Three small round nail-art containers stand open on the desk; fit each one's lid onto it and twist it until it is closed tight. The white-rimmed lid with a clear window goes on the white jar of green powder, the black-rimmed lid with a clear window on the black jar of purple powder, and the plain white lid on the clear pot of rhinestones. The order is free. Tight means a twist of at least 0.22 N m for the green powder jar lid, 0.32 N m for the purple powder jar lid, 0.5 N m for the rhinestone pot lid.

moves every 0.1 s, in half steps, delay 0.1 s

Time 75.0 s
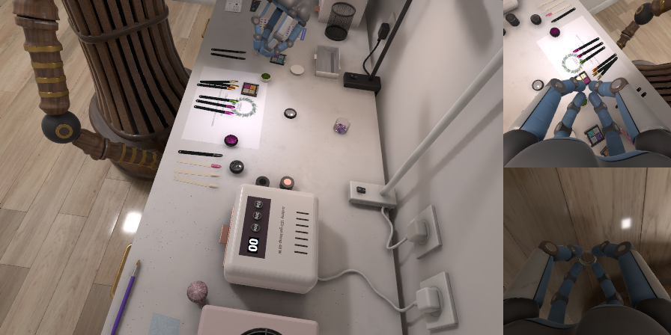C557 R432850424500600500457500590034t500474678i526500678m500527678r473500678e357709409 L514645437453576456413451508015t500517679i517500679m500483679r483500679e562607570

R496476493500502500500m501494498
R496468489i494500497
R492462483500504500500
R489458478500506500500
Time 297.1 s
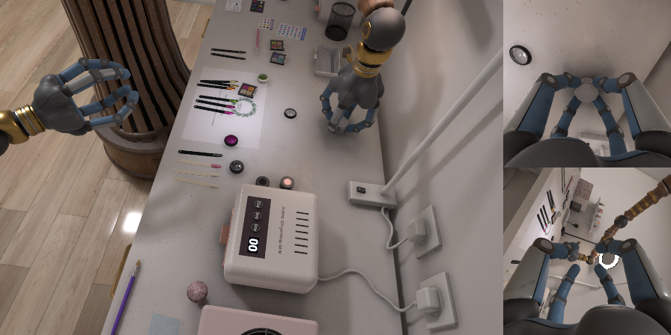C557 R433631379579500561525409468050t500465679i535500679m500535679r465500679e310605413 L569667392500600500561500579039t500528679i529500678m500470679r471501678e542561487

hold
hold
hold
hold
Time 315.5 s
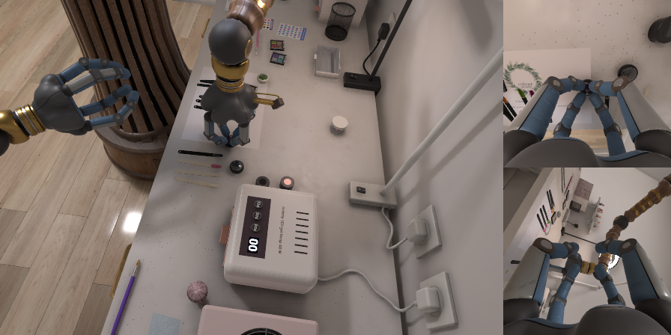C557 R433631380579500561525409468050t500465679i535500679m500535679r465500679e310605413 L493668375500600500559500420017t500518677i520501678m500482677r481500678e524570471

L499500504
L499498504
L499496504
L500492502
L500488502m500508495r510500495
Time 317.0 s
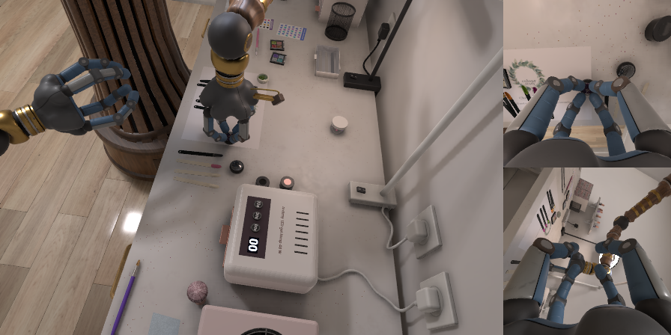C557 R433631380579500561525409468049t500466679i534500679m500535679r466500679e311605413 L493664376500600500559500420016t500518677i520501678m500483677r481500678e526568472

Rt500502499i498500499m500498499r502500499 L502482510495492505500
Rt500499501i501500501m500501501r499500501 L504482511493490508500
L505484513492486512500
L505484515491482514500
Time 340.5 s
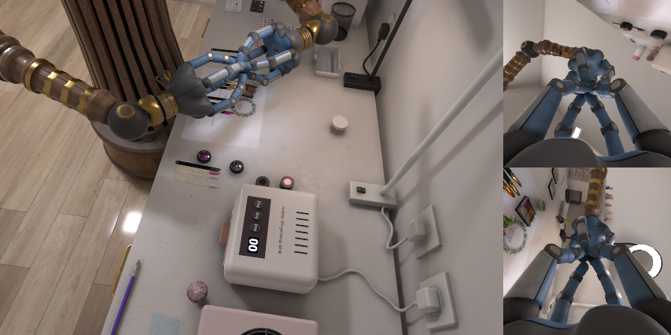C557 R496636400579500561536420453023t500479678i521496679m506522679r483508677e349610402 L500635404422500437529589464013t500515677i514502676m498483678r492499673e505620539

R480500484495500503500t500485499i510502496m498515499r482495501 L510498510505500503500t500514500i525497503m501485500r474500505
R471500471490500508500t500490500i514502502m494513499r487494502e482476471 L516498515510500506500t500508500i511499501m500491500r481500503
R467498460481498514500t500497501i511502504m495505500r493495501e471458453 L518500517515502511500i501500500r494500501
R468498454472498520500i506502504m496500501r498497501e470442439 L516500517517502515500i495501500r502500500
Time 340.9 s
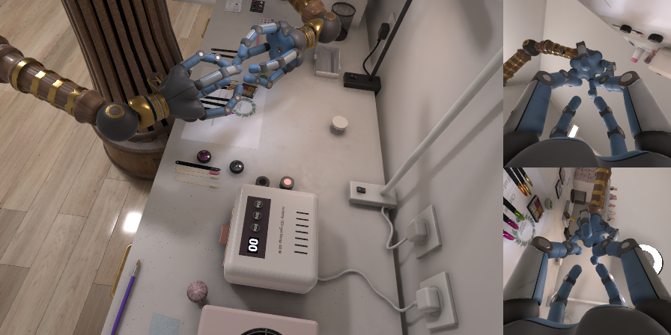C557 R491636395579507561540419458053t500465678i530499675m503537678r466502678e346608400 L502635406422501438526591469044t500532679i537499680m500468678r464500679e506620540

R471500451465498526500m498497501e474424428 L513500514520500516500i496501499
R475502450460496531500i501500501e482408418 L510500510520500516500t500499500
R479504449457494536500e498412425 L506500509517500513500
R485506450455492538500e515408427 L501498506512500510500
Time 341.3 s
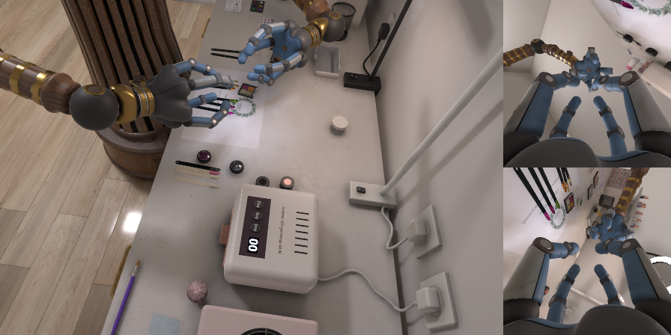C557 R485638383573539556558420481050t500465679i534500678m500535679r465500679e339592385 L505635408422500438514598483044t500532679i532500679m500468678r468500679e508618541

R490508455453492539500e533392423 L501498504
R493512457454492541500e549380424 L501498504502502502500
R495514458456490542500e570382434
R498516462456488542500e589388446
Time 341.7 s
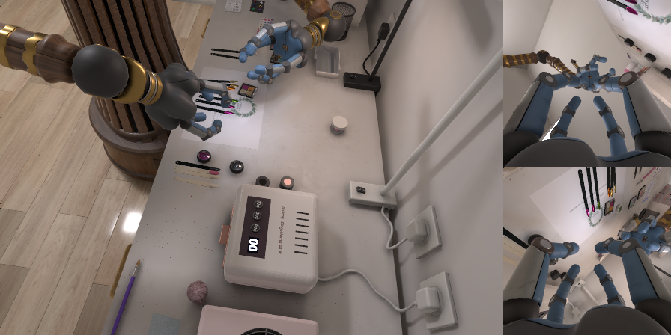C557 R482643372552575540579440510050t500465679i535500679m500535679r465500679e344570369 L506635409421501438511599487044t500531679i532500679m500468678r468500679e509618541

R503518465458490542500e604402461
R503522469462492541500e609418476
R505526474467492538500e609440491
R504526479472494533500e602460500
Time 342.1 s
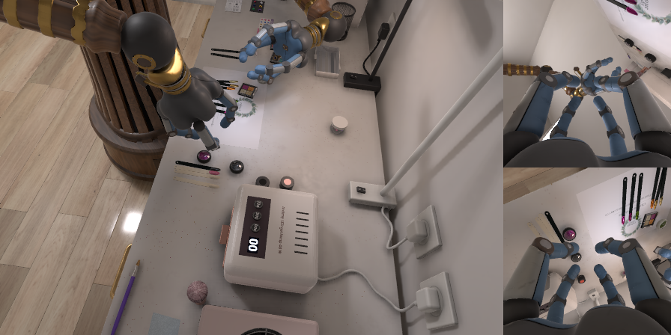C557 R482648363523596517591472530050t500465679i535500679m500535679r465500679e364548360 L506635409421501439511599487044t500531679i532500679m500468678r468500679e509618541

R505526485477496527500
R504524489482496522500 L498498500
R503520493487498517500
R502514498490500510500
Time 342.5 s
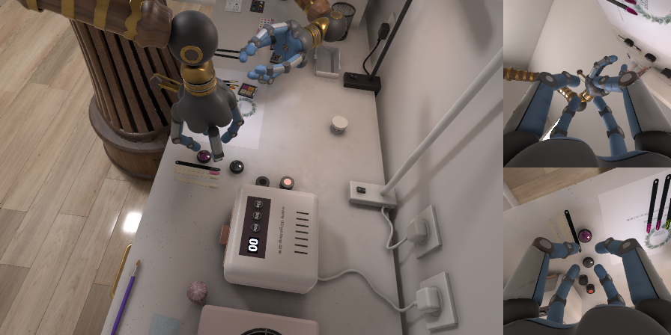C557 R482654359504600503593495536050t500465679i535500679m500535679r465500679e382542361 L506635409421501439511599487044t500531679i532500679m500468678r468500679e509618541

R500508500495500505500
hold
hold
R493502504
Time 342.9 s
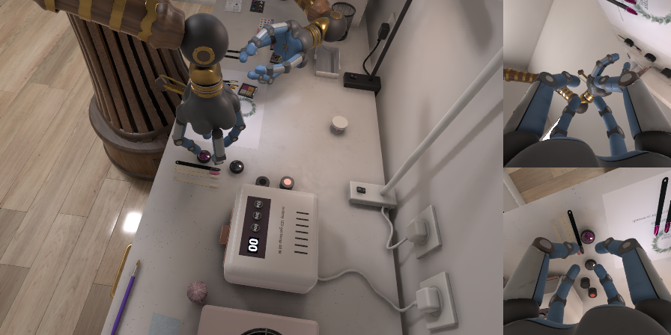C557 R483656358500600500593500536050t500465679i535500679m500535679r465500679e387542362 L506635409421501439511599487044t500531679i532500679m500468678r468500679e509618541

R487506507
R482512510
R478520511
R480532511e497516503
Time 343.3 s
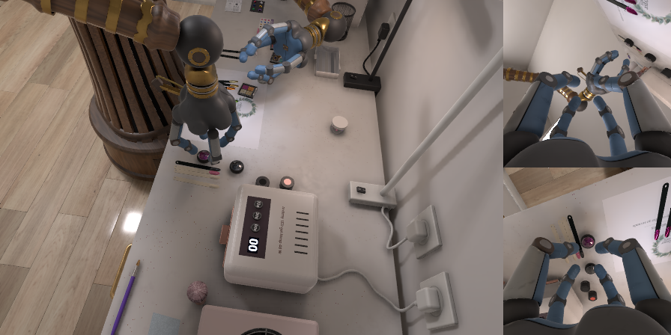C557 R480658360500600500593500536050t500465679i535500679m500535679r465500679e385542362 L506635409421500439511599487044t500531679i532500679m500468678r468500679e509618541

R483540508e503522505
R489538504e510528508
R495534503e508526509
R498524502500500500500e512520508
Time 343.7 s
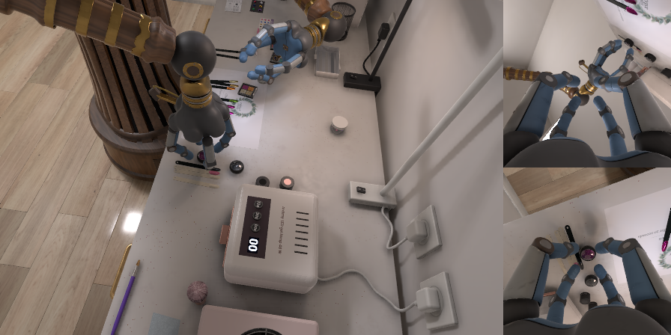C557 R477666361500600500593500536050t500465679i535500679m500535679r465500679e384546362 L506635409421501439511599487044t500531679i532500679m500468678r468500679e509618541

R498514502
R498504502
hold
hold
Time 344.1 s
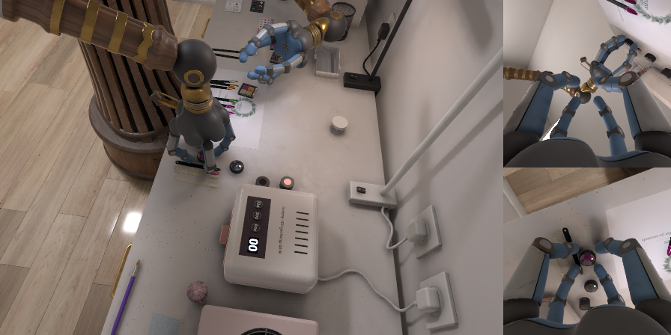C557 R477670361500600500593500536050t500465679i535500679m500535679r465500679e385549363 L506635409421501439511599487044t500531679i532500679m500468678r468500679e509618541

Rt500505500i495500500m500494500r505500500
Rt500510500i490500500m500489500r510500500
Rt500511500i489500500m500489500r511500500
Rt500503499i495500498m500495498r505500498
Rt500500501i499500500m500499499r501500500
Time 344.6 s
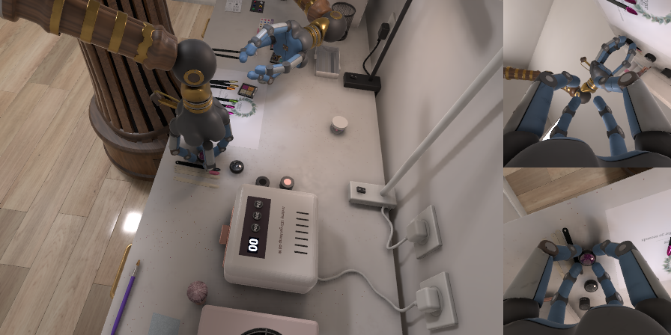C557 R477670361500600500593500536033t500474679i527500679m500526679r473500679e385549363 L506635409421500439511599487044t500531679i532500679m500468678r468500679e509618541

Rt500502499i497500499m500495498r503500499
Rt500506498i492500497m500491497r508500497
Rt500507497i490500496m500489496r510500496
hold
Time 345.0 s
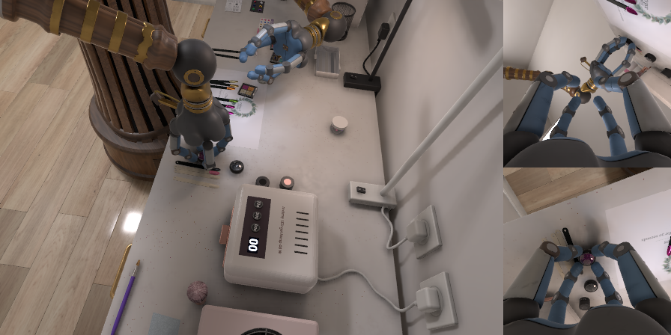C557 R477670361500600500593500536030t500475679i525500678m500525679r475500678e385549363 L506635409421501439511599487044t500531679i532500679m500468678r468500679e509618541

hold
R498496500
R498494500
R498490500
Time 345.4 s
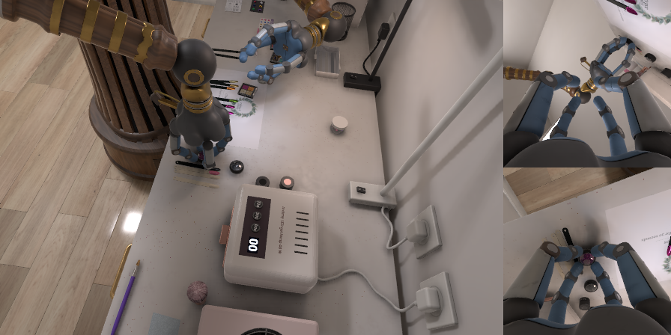C557 R477669361500600500593500536029t500475679i524499678m500524679r475500678e385549363 L506635409421501439511599487044t500531679i532500679m500468678r468500679e509618541

R498488500
R498486500
R498488502
hold
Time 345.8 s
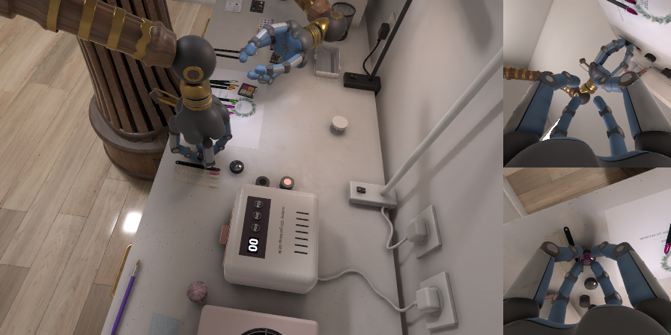C557 R477667361500600500593500536029t500475679i524499678m500524679r475500678e384548363 L506635409421500439511599487044t500531679i532500679m500468678r468500679e509618541

R498496500
hold
hold
R498494502 Lt500497500i498500500m500502500r503500500
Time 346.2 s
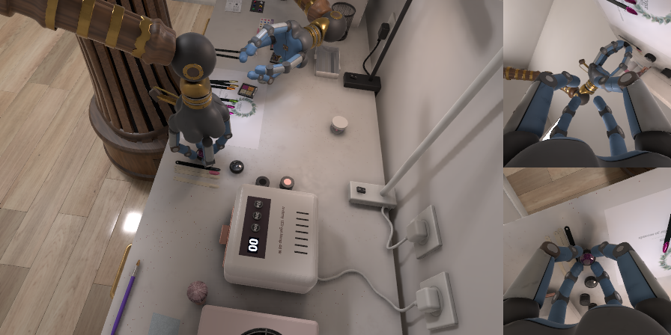C557 R477666361500600500593500536029t500475679i524499678m500524679r475500678e384547363 L506635409421500439511599487044t500531679i532500679m500468678r468500679e509618541

R498488502 Lt500495500i496500500m500508500r506500500
R499480504503502495500 Lt500495500i496500500m500509500
R499474506507502492500 Lt500495500i496500500m500505500r506500500
R497472507508500490500 Lt500496500i495500500m500504500r505500500
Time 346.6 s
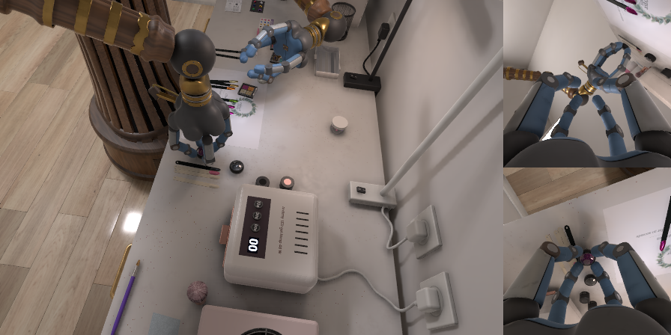C557 R477664362501600501593498536029t500475679i524499678m500524679r475500678e383546362 L506635409421500439510599487034t500527679i529500679m500474679r472500679e509618541

R498472511512500487500e470500494 Lt500497500
R499474513513502485500 Li499500500m500501500r502500499
R499474515514502481500 Lt500496498i495500497m500506497r507500497
R498474519518502478500 Lt500499500i498500500m500501500r501500500
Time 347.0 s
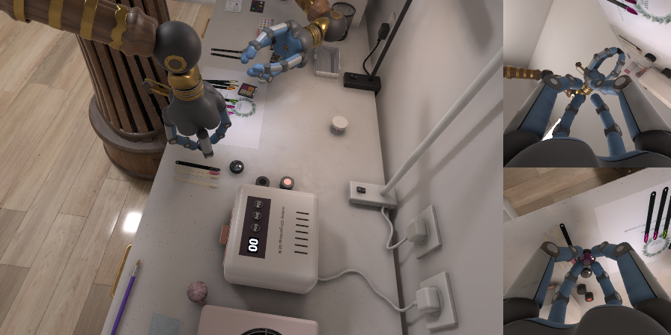C557 R478658364511599508593487534029t500475679i524499678m500524679r475500678e374546360 L506635409421500439511599487027t500523679i525500679m500477679r477500679e509618541

R498474519519502475500
R500474520521502475500e440536507 Lt500502501
R501474522523502473500e441540511
R503474522524502470500 Lm500499500r499500500
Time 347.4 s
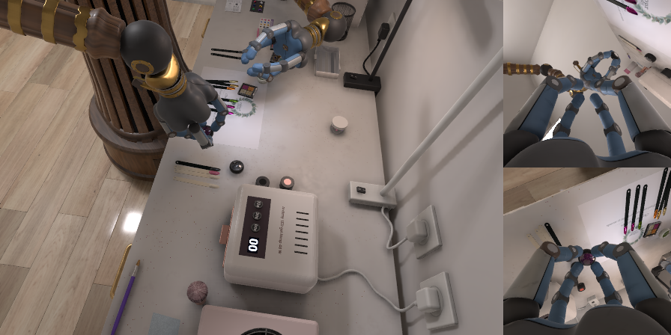C557 R478653368528594522590467530029t500475679i524499678m500524679r475500678e360551361 L506635409421501439511599487024t500522679i523500679m500478679r478500679e509618541

R503478524524502470500
R504478526525502472500
R504480526525502472500
R504482526524502470500
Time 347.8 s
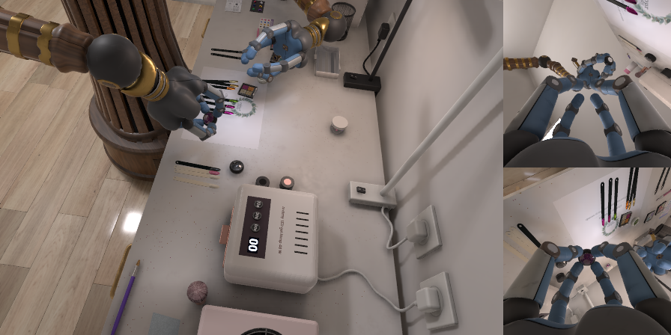C557 R480647374547580537580444520029t500475679i524499678m500524679r475500678e347563366 L506635409421501439511599487026t500523679i523500679m500478679r478500679e509618541

R506482527524502470500e470572543
R508482529525502472500
R509484531525502472500
R509488533525500472500
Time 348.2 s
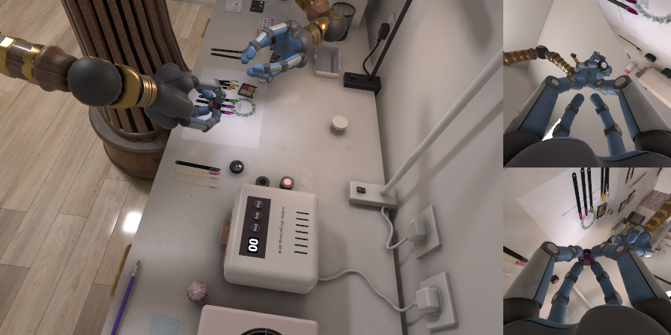C557 R482642380563560549566425507029t500475679i524499678m500524679r475500678e339579375 L506635409421501439511599487026t500523679i523500679m500477679r478500679e509618541

R511488532525500472500
R515488534525502472500i492501497m500490495r508499497e512568555
R516488535523502473500e516564554
R518488535521500473500e524560552
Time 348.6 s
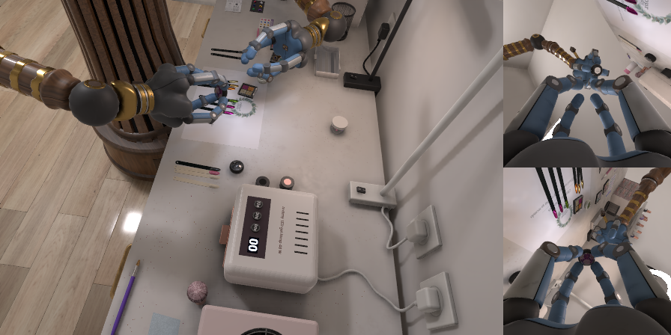C557 R485639387574536557549413491029t500475679i524499678m500524679r475500678e339595387 L506635409421501439511599487026t500523679i523500679m500477679r478500679e509618541

R520490537521500475500e529554551
R523494538520500479500e532546546
R524496538517500482500e535538539
R526496535511500485500e533530532
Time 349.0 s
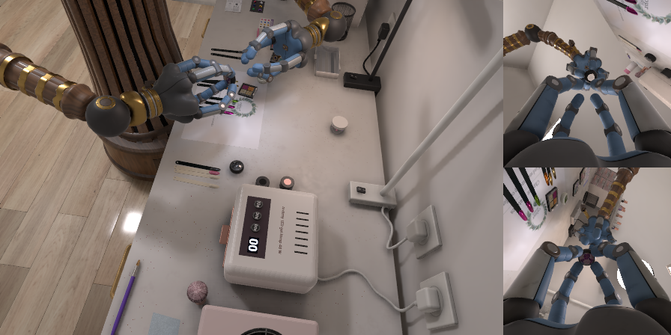C557 R490636394578512561533408477029t500475679i524499679m500524679r475499679e343607398 L506635409421501439511599487026t500523679i523500679m500477679r478500679e509618541

R527496531508502488500e532522524
R524496527507500492500
R519498521503500495500
R513500514
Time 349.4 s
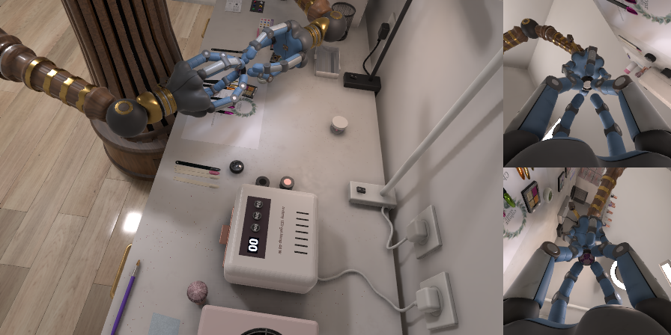C557 R496635401579501562524408470029t500475679i524499679m500524678r475499679e349612404 L506635409421501439511599487026t500523679i523500679m500477679r478500679e509618541

R508498510
hold
R501498504
hold
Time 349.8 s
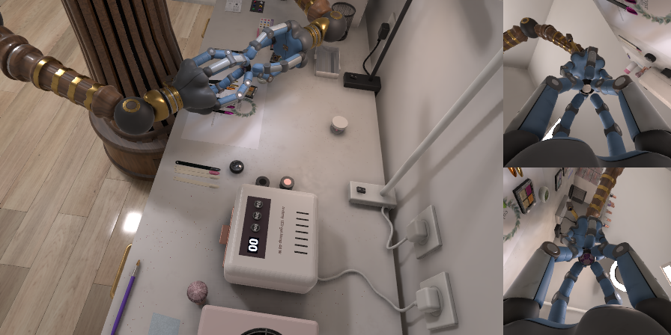C557 R498635403579500562523408470029t500475679i524499679m500524678r475499679e351613405 L506635409421501439511599487026t500523679i523500679m500477679r478500679e509618541

hold
R500500502i490500495m499488494r510501495 L496498501
R503498503t500510495i485500492m499484491r514501492 L494498499
R503498505m500483491r515501492 L493498497
R504498507i485501492r515500492 L493498497
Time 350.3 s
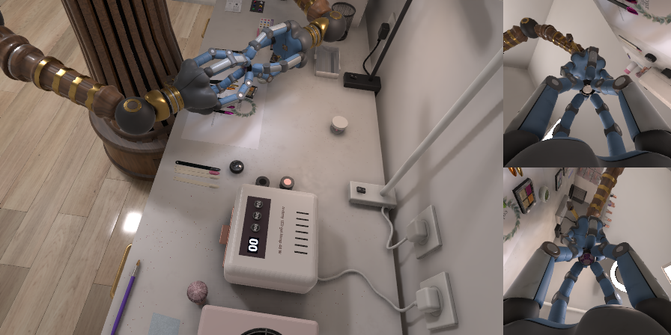C557 R499635403579500561523408470029t500475679i524499678m500523678r476500678e351613405 L505635409421501439511599487026t500523679i522500678m500477679r478500679e509618541

R504498507 L491498496
R504498509 L489498496
Li501500501
hold
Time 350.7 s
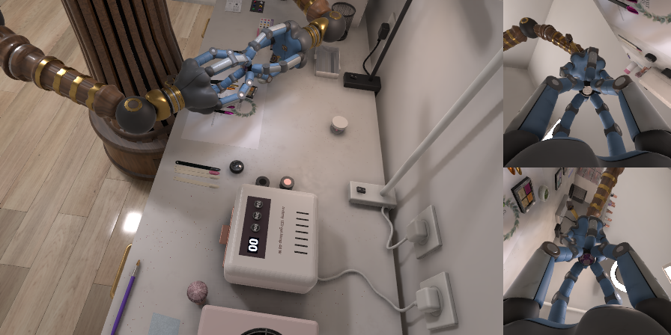C557 R499635403579500561523408470028t500475678i524499678m500523678r476500678e352613405 L505635408421501438511599487025t500522679i522500678m500478679r478500679e509618541

hold
R504500509502500500500 L489498496498500500500t500502500i503500501m501498500r497500500
R506500509502500502500 L489498496498500498500t500503500i504500501
R506498511503500503500 L489498496495500497500m501497501
R504498511504500501500 Li505499502m500499501r498499501
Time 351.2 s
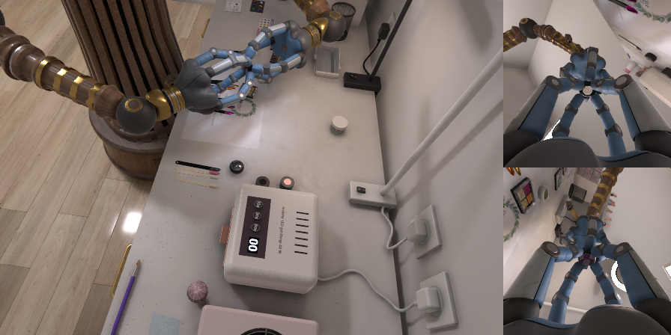C557 R499635403579500561524408469028t500475678i524499678m500523678r476500678e352613405 L505635408421501438512598486028t500523678i522500678m500476678r476500678e508618541

R504500509504500501500 L489500496498500498500t500502501
L489500496498500498500t500498499i495500498m500505498r503500499
R501498506 L491498498t500493497i488500495m500510495r509501496
Lt500492497i487500494m500511495r510501495
Lt500492497i487500494m500511495r511501495
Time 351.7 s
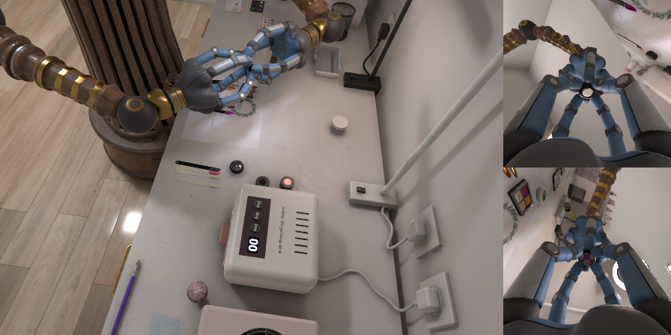C557 R500635404579500561525409467028t500475678i524500678m500523678r476500678e352613406 L504635408421500438513598484031t500525679i525500679m500475679r475500679e508619541

Lt500491496i486500493m501512494r512500494
L494498499t500493497i489500495m501510496r510500496
R499500504 L496498501t500498499i496500499m500503499r503500499
R497500503 L498498502t500501500i501500500m500499500r499500500
R497498503e504494489 L498498502t500502500i501500500m500499500r499500500
R496498501e502492489 L500498502m500499500r499500500
Re505496495
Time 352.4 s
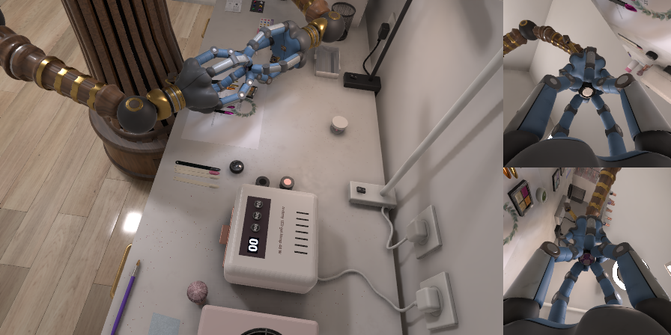C557 R499635404579499561525409467028t500475678i524499678m500523678r476500678e351613405 L505635408421500438513598484033t500527679i527500679m500474679r474500679e508619541

hold
hold
L499498504t500497500i498500499m500504500r503500500
L501498504t500495500m500506499r505500500
Lt500495500r505500500
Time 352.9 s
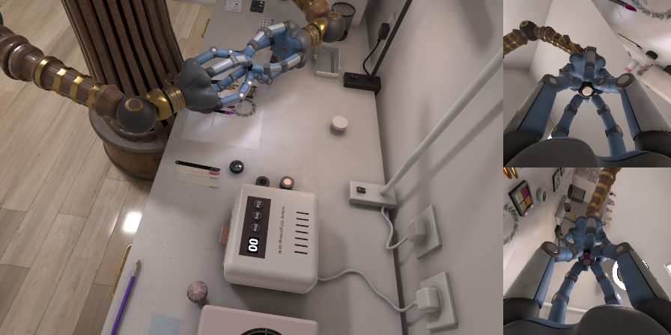C557 R499635404579499561525409467028t500475678i524499678m500523678r476500678e351612405 L505635408421500438513598484033t500527679i527500679m500474679r474500679e508618541

Lt500498499i497500499m500504498r502500499
Lt500496497i492500497m500508496r506500496
Lt500495497m500509496r507500496
Lm500508496r506500497
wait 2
R498498502i486500493m499484492r514500493 L496498501t500495497i493500497m500508496
R501498504 L494498499
